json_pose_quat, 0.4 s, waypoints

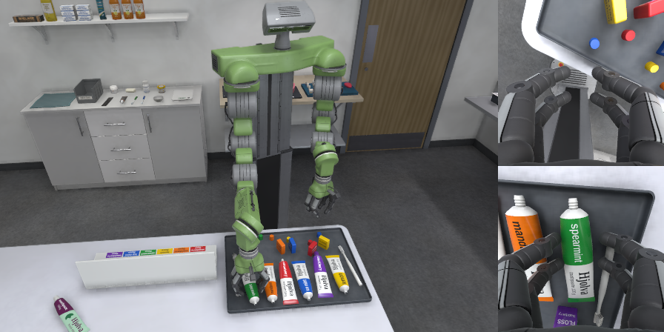R 558 -389 30, 8 -2 -100, -25 -97 0, 45, tips 19 -31 147, 18 30 146, -18 31 146, -18 -31 146. L 394 -13 100, 0 0 -100, 11 -99 0, 25, tips 19 20 146, 18 -20 146, -18 -21 147, -18 20 146. Base. Camera 1247 -691 1005, -77 34 -55, 41 91 -1
{"right": {"position": [0.558, -0.389, 0.030], "rotation": [0.007, 0.991, -0.126, 0.043], "gripper": 0.045, "thumb": [0.019, -0.031, 0.147], "index": [0.018, 0.030, 0.146], "middle": [-0.018, 0.031, 0.146], "ring": [-0.018, -0.031, 0.146]}, "left": {"position": [0.394, -0.013, 0.100], "rotation": [0.001, -0.998, -0.056, 0.000], "gripper": 0.025, "thumb": [0.019, 0.020, 0.146], "index": [0.018, -0.020, 0.146], "middle": [-0.018, -0.021, 0.147], "ring": [-0.018, 0.020, 0.146]}, "base": [0.000, 0.000, 0.000]}

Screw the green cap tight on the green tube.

{"right": {"position": [0.559, -0.384, 0.024], "gripper": 0.042, "thumb": [0.019, -0.028, 0.147], "index": [0.018, 0.028, 0.146], "middle": [-0.018, 0.028, 0.146], "ring": [-0.018, -0.028, 0.146]}, "left": {"position": [0.395, -0.014, 0.100], "index": [0.018, -0.021, 0.146], "middle": [-0.018, -0.020, 0.146]}}
